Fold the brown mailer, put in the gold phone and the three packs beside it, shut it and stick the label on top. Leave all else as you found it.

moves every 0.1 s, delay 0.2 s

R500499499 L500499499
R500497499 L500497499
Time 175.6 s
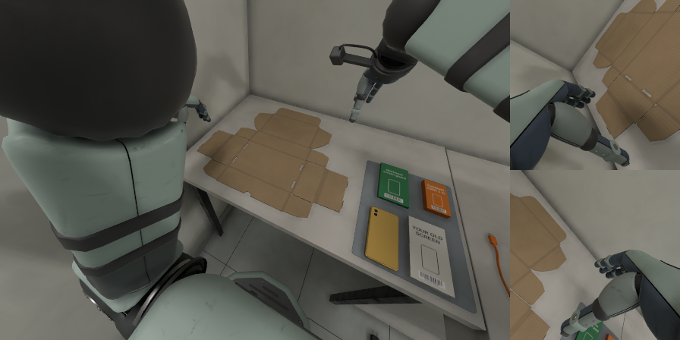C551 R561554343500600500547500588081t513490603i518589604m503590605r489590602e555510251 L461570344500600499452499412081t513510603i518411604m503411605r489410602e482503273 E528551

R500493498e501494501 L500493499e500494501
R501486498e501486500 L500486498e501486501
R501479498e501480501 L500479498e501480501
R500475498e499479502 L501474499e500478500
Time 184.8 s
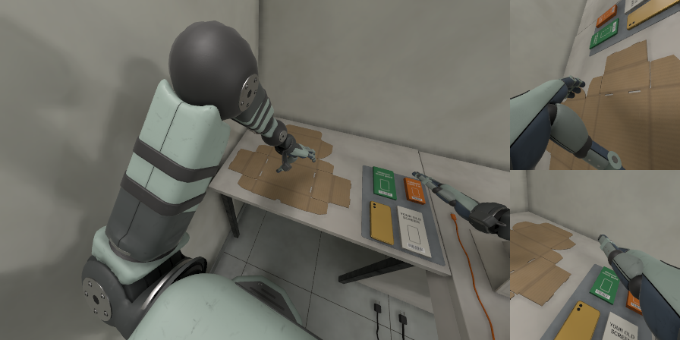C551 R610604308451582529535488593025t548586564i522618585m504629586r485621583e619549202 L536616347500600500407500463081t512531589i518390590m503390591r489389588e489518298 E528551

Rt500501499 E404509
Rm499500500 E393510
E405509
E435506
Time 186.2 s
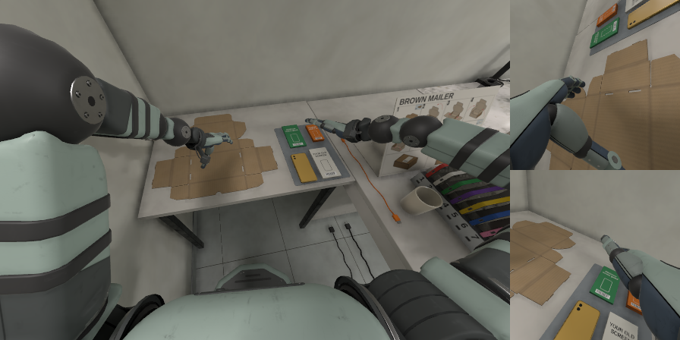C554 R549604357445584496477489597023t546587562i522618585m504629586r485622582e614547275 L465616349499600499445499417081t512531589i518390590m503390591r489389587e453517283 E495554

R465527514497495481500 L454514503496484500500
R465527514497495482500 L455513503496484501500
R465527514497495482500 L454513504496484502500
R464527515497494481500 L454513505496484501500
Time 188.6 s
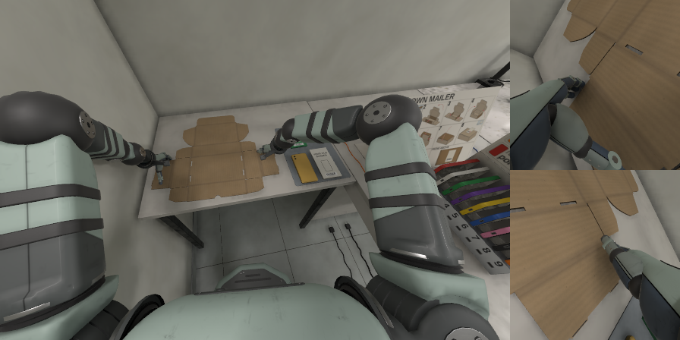C554 R518644363508598482463520591027t546587562i522621581m503632581r485622582e560546310 L409644349503598481512481403081t512531589i518389590m503384589r489389587e430536295 E495554

R513502464i500500501 L512502469498502499500m501508504
R513502464498501499500i500499501m501491510 L512502468498502499500
R513503463i500499501m501491510 L511503468497502500500i500501501
R513503463497502499500i500499502m501490510 L511503468497502500500m500507504
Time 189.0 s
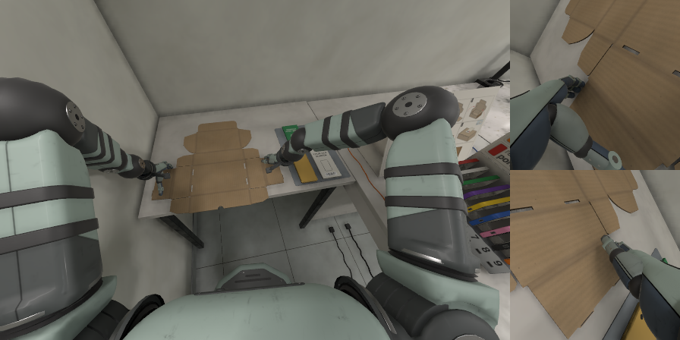C554 R522644350507598481464520591026t546587562i522621580m503632582r485622581e567541307 L414644337502598482510482402081t512531589i518390589m504388590r489389587e432531292 E495554

R512503464m501490511 L511503469497502499500e505495498
R510503470i500501500m500489511 L510503474497502499500
R508501478497501500500i500499501 L508501480m500508504
R506488490496501502500m500489511 L506492488
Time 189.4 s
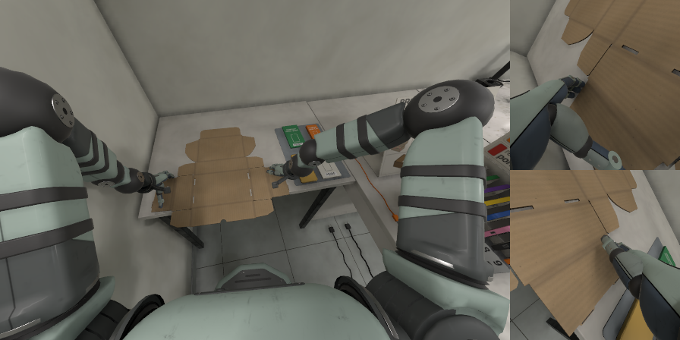C554 R527644336507598482467520592026t546587562i522621581m504631583r485623581e572537304 L418644326501598482508482402081t513531589i517390589m503388590r489389587e433527290 E495554

R504475501494502506500i500499501m500489511e521490486 L508484495498504499500
R502470511491506516500m500492507e538500482 L527486497502518498500m501501500
R501472517487510527500m500505496 L548493495505533497500m500495498
R502476521485511533500m500508493 L559498494507541497500m500494497
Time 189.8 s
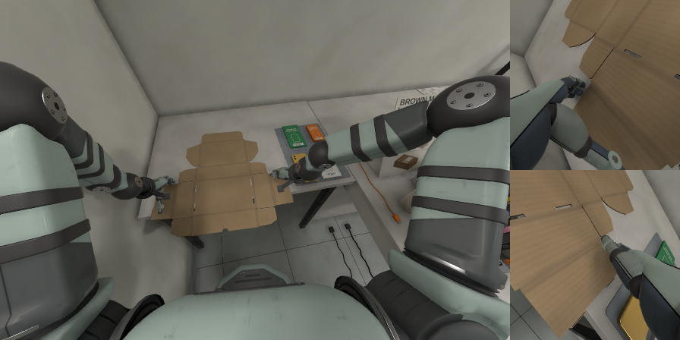C554 R529639332503598478467522592021t546587562i522620582m504621593r485622582e578534300 L421641321501598480505480402081t513531589i518390590m503395594r489389587e435523287 E495554

R502477522485511534500m500508492 L561500494507544497500
R501477522486512533500m500504495 L560501494507544496500i500499500
R501477522486512533500 L558502494507542496500
R503477521486512534500 L551509494506534496500
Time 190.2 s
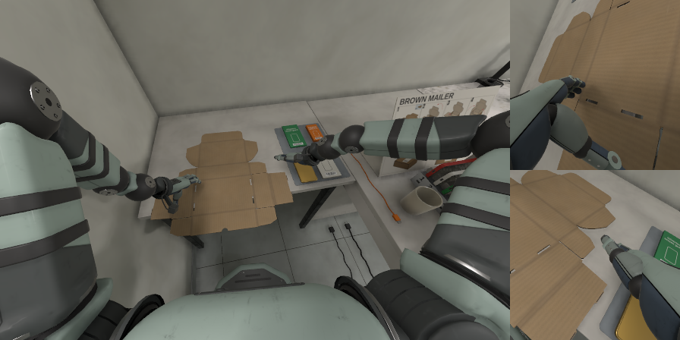C554 R527628340458583462471527592023t546587562i522620582m504627588r485622582e597542293 L443639319497599490452490413081t513531589i518390590m503390591r489389587e436523287 E495554

R505478522486512534500 L542518495504525497500
R505478523486512533500 L527522497502514498500
R504480520487511531500 L513520499
R502488511492507520500 L504512499
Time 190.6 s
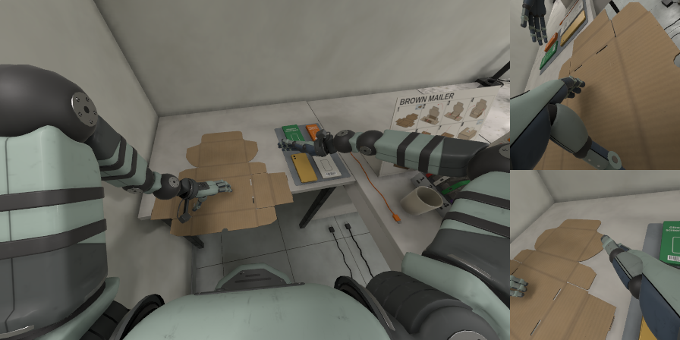C554 R527617350419543460472532591024t546587562i522620582m504629586r485622582e606557290 L465643317500600499415499447081t513531589i518389590m503390591r489389587e440529293 E495554

R500495504 Lt501500500i500501500
R499499501499501501500 Lt502500501
Li501501500m501503503
hold
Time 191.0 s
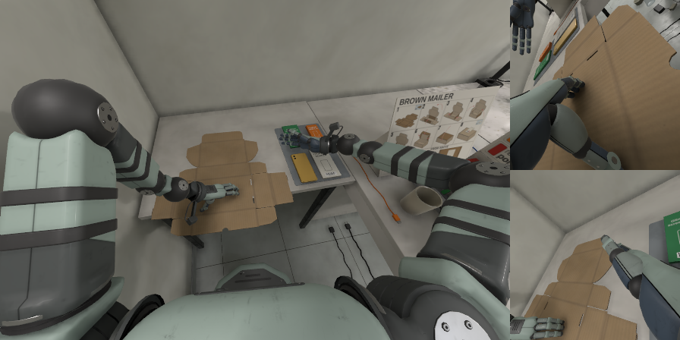C554 R528610356407513465472535589024t546587562i522620582m504629585r485622582e608567290 L468647318501600501413501451081t512531588i517390589m502387589r489389587e441533296 E495554

Lm501503504
Lt502499501m501504504
Lm502504504
R500500500 Lm502504504
Li501500501m502505505
Lt502499502
R499500500
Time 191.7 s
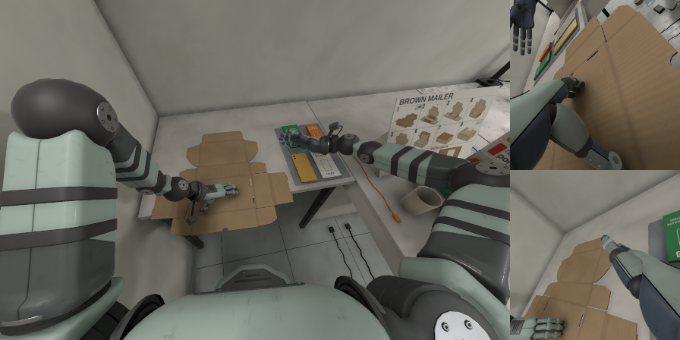C554 R529611356407512466472536589024t546587562i522620582m504629585r485622582e608567290 L468646318501600501413502451081t513532588i518390590m503388590r489389587e441533296 E495554

hold
R497500505492502503500 Li501501500m501506505
R492500513478505509500
R488501521467507514500 L499506497499500500500m502506505
R488503525464507515500 L499505497501500497500
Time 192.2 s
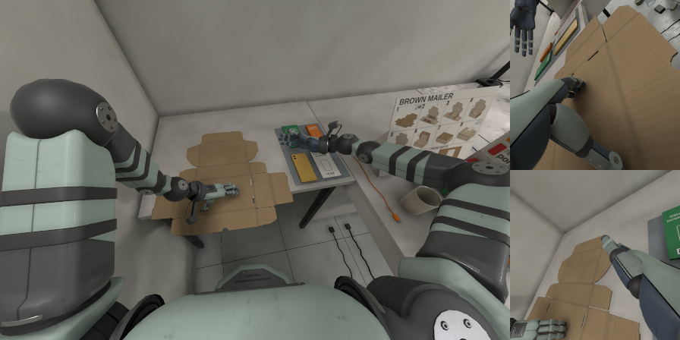C554 R528611358406506467473542586024t546587562i522620582m504629585r485622582e608567291 L468646319501600502413502451081t512532588i518390590m503388590r489389587e441533296 E495554

R489506526463508515500 L499503497502500494500t502498502i499499500m502507504
R490508527463508515500 L498502496503500492500
R491511527464508515500 L498501497504500492500m501505502
R492514528464508515500 L498501497505499491500m500503501
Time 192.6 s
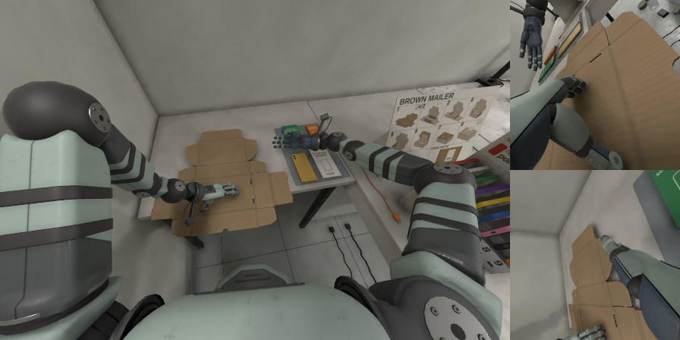C554 R523612369406472483467575558024t546587562i522620582m504629585r485622582e601576297 L468645318507600504413508451081t513532588i518390590m504391593r489389587e438534296 E495554

R487515523469507514500 L498501498504499493500m500502500
R475515514479505511500 Lm499500499
R461511502491502507500 Lt503498503m499499499
R451506493501500505500 L499502499500499498500
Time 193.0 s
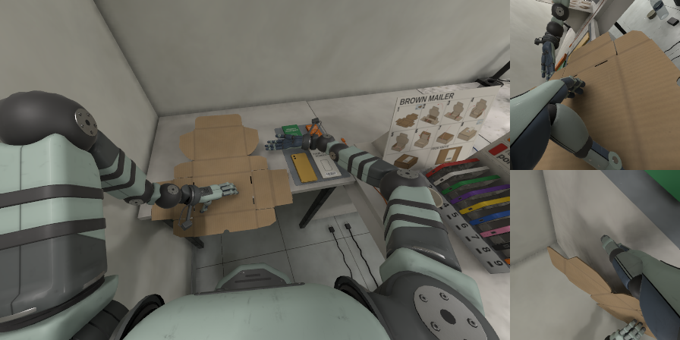C554 R518617380414451511454586522024t546587562i522620582m504629585r485622582e591589301 L469645317515598509414518452081t512531589i518390590m505393593r489389587e430537296 E495554

R447503488507499503500 Lm498498499
R451502487508499502500 Lm498498499
R464496484513498501500 L499504499499499501500m498498499
R481485477522497499500 L500506499497499506500t500499501m499498499
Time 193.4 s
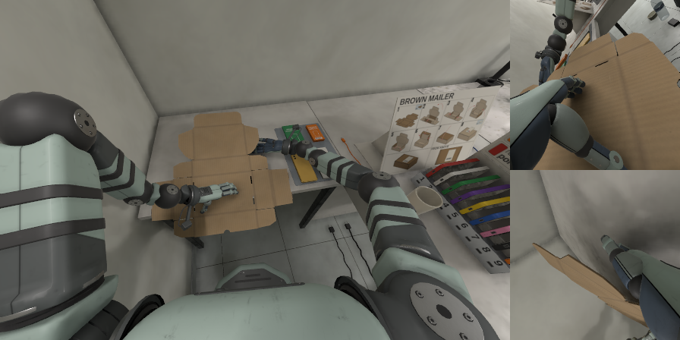C554 R498619378417445510448582523024t546587562i522620582m504629585r485622582e581596304 L469645317516598509414518452081t514531590i518390590m504391592r489389587e430537296 E495554

R496475471529493498500 L500508500495499509500
R505470466530487500500 L501510500493499511500
R506472463529484498500 L500510500494499509500t499499501
R504479462529486493500 L499508500496499506500m499504504
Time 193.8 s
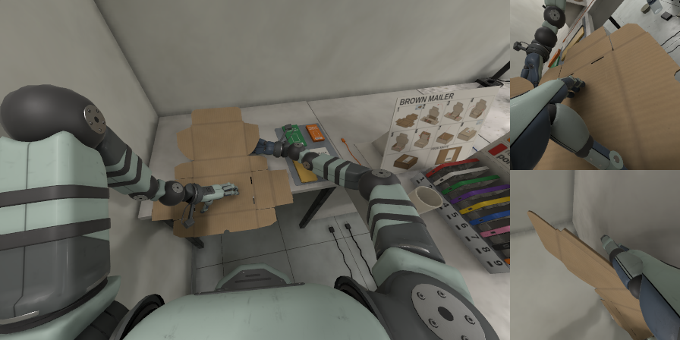C554 R491613367417446485446571545024t546587562i522620582m504629585r485622582e581594305 L469646318507600505413509451081t514531590i518390590m503386588r489388587e435535296 E495554

R501486460529487489500e518464499 Lm499505505r501502502
R501494460527487485500 Lt499499501i500501500m499506506
R502500461525486483500r499499501 L498507499499500504500m499507506
R502506463524486481500 L498507498501500505500t499499501m499507506
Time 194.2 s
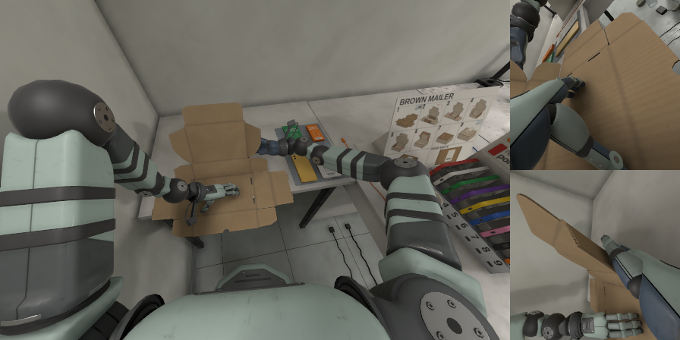C554 R493606350419469450442555560024t546587562i522620582m504629585r486623581e588582305 L469646318503600503413504451081t514531589i518389590m503386588r489388587e440533296 E495554

R500511466522485479500r499498502 L498507498503499506500m500507506r501501501
R499516470520485477500 L498506498505499506500m500508506r500500499
R498519474517485475500r498498502 L498506498505500506500t499498501
R497519478514486473500 L498506498505500505500
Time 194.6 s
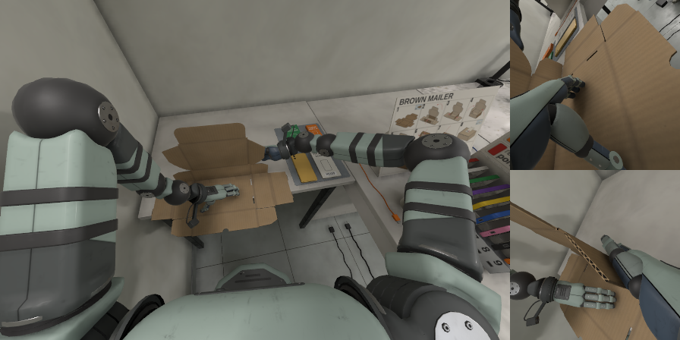C554 R494611334429512430444550566024t546587562i522620582m504629585r486622581e590563305 L469646318498600508413502451081t513532588i518390589m503387590r490390589e442533296 E495554

R496516482510486471500 L498506498506500505500m501509505r500499500
R495512485505485471500r496497503 L497506498506499505500t500498502
R499508496502490481500 L497505498505499504500
R507507513502501499500 Lm502509504
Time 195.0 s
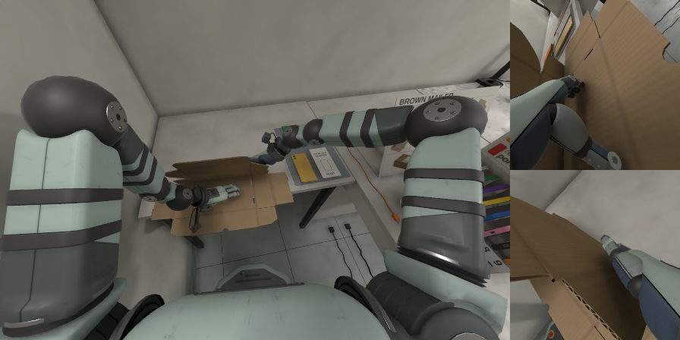C554 R494619326458549424451558565024t546587562i522620582m504629585r488623580e577544306 L469646318492598517413501451081t512531588i517390589m502387591r490389587e445532296 E495554

R518509525501507510500r495497504 Li501501501m502509504
R528511528499507511500r496498503
R533513526498505508500r501501500 Lm502509504
R534514524497504507500r502501498 Lt501498503
